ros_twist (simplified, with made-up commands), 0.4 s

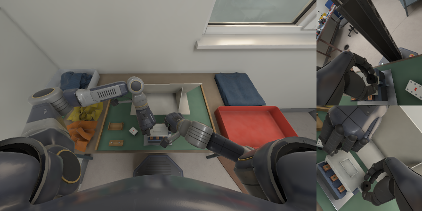R 295 -63 942, 1 1 -100, 91 41 1, 23, tips 12 25 125, 24 64 125, 6 62 124, -10 40 60, -22 40 54. L 291 68 941, 0 0 -100, 94 35 0, 22, tips 16 -27 124, 24 -64 125, 7 -64 125, -10 -40 60, -22 -40 54. Base. Head 0 58. Camera 101 -1 1472, 53 0 -85, 0 -100 0

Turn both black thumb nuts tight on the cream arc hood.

right_twist: {linear: {x: -0.002, y: 0.001, z: 0.000}, angular: {x: 0.01, y: 0.00, z: -0.04}}
right_gripper: {position: 0.029}
right_thumb: {thumb_x: 0.000, thumb_y: -0.008, thumb_z: -0.002}
right_index: {index_x: 0.000, index_y: 0.010, index_z: -0.002}
right_middle: {middle_x: 0.000, middle_y: 0.009, middle_z: 0.000}
right_ring: {ring_x: 0.000, ring_y: 0.000, ring_z: 0.000}
right_little: {little_x: 0.000, little_y: 0.000, little_z: 0.000}
left_twist: {linear: {x: 0.000, y: 0.000, z: 0.000}, angular: {x: -0.01, y: 0.01, z: -0.05}}
left_gripper: {position: 0.028}
left_thumb: {thumb_x: -0.001, thumb_y: 0.006, thumb_z: 0.000}
left_index: {index_x: 0.001, index_y: -0.011, index_z: 0.000}
left_middle: {middle_x: 0.000, middle_y: -0.008, middle_z: 0.000}
left_ring: {ring_x: 0.000, ring_y: 0.000, ring_z: 0.002}
left_little: {little_x: 0.000, little_y: 0.000, little_z: 0.000}
cmd_vel: {linear: {x: 0.000, y: 0.000}, angular: {z: 0.000}}
head: {pan: 0.00, tilt: 0.00}
